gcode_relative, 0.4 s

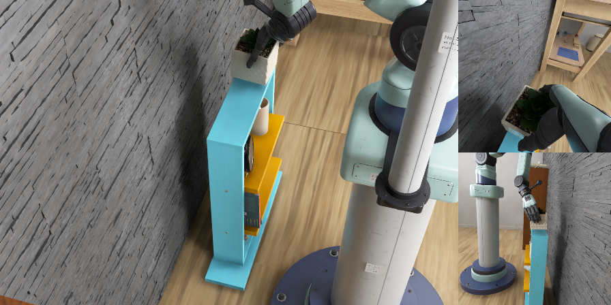R 328 384 617, -10 44 -89, 99 2 -10, 96, tips 15 -6 124, 20 106 121, 3 105 125, -12 105 121, -28 103 102. Camera -894 64 1608, 65 21 -73, 29 -96 -2

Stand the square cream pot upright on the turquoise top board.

G91 G1 X-0.4 Y1.8 Z-1.0 A0.0 B0.0 C0.0 S81.7
M100 (ring) -0.8 -1.3 0.9
